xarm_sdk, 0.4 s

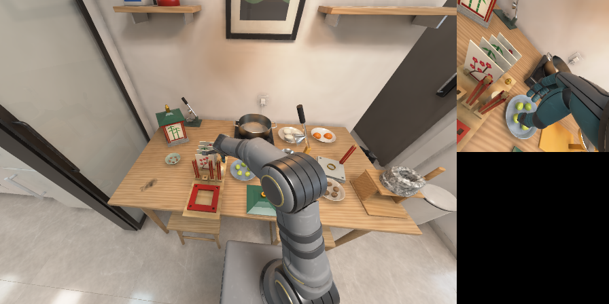R 519 235 228, -1 0 -100, 100 -2 -1, 31, tips 13 17 104, 20 61 105, 5 61 105. Base. Head 6 46. Camera 20 167 788, 69 7 -72, 10 -100 0
arm.set_servo_cartesian([519.5, 234.8, 227.8, -179.7, -0.1, 88.6])
arm.set_gripper_position(329)
arm.move_thumb(12.9, 17.4, 104.3)
arm.move_index(20.0, 61.3, 105.3)
arm.move_middle(5.4, 61.1, 105.1)
base.move(0.0, 0.0, 0.0)
head.move(5.7, 45.9)

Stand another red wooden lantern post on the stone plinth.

arm.set_servo_cartesian([528.7, 270.5, 210.3, -179.7, -0.1, 90.4])
arm.set_gripper_position(333)
arm.move_thumb(13.0, 16.6, 104.2)
arm.move_index(20.1, 60.7, 105.1)
arm.move_middle(5.5, 60.7, 105.1)
base.move(0.0, 0.1, 0.0)
